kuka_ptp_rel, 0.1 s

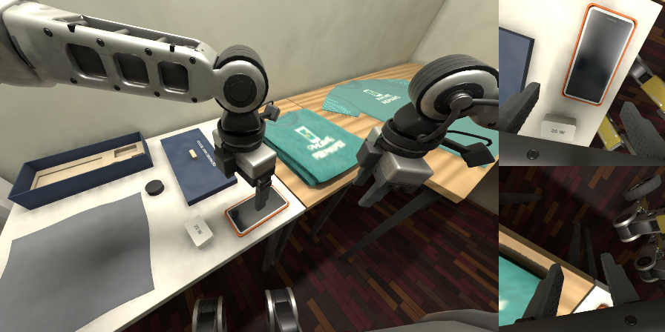R joints 108 76 -99 136 -81 93 -12, 299 -268 94, 0 0 -100, -95 31 0, 45. L joints 110 12 -99 109 107 -79 36, 329 -19 103, 0 0 -100, -84 -54 0, 93. Torso joints 287. Base. Head -6 46. Camera 120 -9 382, 69 -7 -72, -11 -99 0

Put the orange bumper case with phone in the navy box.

L: PTP_REL {A1 -0.61, A2 -0.65, A3 -0.11, A4 -0.13, A5 -0.56, A6 0.48, A7 -0.99}
